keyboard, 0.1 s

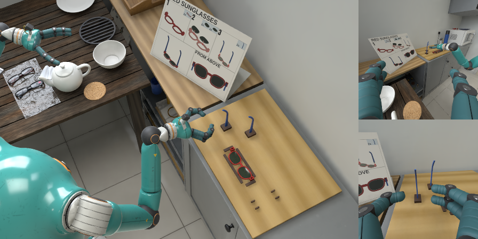R 62 1386 839, 88 24 40, 42 0 -91, 47, tips 0 -33 129, 12 31 131, -12 31 130. L -491 1254 1100, 97 20 -16, -17 5 -98, 126, tips 0 75 145, 12 -74 147, -12 -74 147. Base. Camera 2322, -3 85 52, 100 3 0

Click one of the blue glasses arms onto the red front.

R> d7 f16 w3 x1
